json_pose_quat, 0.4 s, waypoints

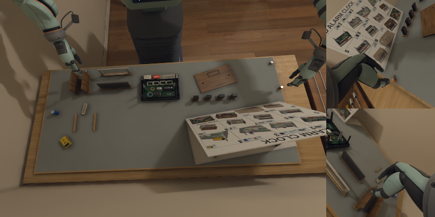R 475 -294 153, 1 1 -100, 99 17 2, 18, tips 13 18 104, 13 61 105, 5 36 62. L 563 548 87, 0 -1 -100, -88 48 0, 13, tips 12 -21 105, 13 -57 105, 5 -37 62. Base. Camera 813 46 682, -27 -3 -96, 5 100 -5
{"right": {"position": [0.475, -0.294, 0.153], "rotation": [0.003, 0.644, 0.765, 0.008], "gripper": 0.018, "thumb": [0.013, 0.018, 0.104], "index": [0.013, 0.061, 0.105], "middle": [0.005, 0.036, 0.062]}, "left": {"position": [0.563, 0.548, 0.087], "rotation": [0.002, 0.510, -0.860, 0.002], "gripper": 0.013, "thumb": [0.012, -0.021, 0.105], "index": [0.013, -0.057, 0.105], "middle": [0.005, -0.037, 0.062]}, "base": [0.000, 0.000, 0.000]}

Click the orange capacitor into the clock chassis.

{"right": {"position": [0.468, -0.319, 0.138], "rotation": [0.001, 0.674, 0.739, -0.002], "gripper": 0.019, "index": [0.013, 0.062, 0.105]}, "left": {"position": [0.564, 0.550, 0.057], "rotation": [0.000, 0.499, -0.867, 0.001], "thumb": [0.013, -0.021, 0.105]}}
